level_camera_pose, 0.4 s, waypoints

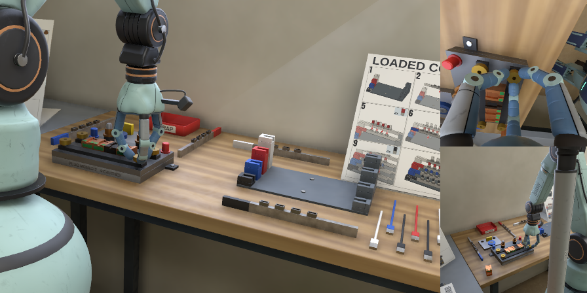R -138 328 928, 0 100 1, -66 1 -75, 19, tips 0 -17 146, 16 9 146, -15 9 146. Base. Camera 381, 2 31 95, 100 -7 0
R465582482500600501434501425019t500500500i500500500m500500500 B500500500

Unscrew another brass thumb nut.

R465580482500600501418500443024t500496500i502502500m497502500
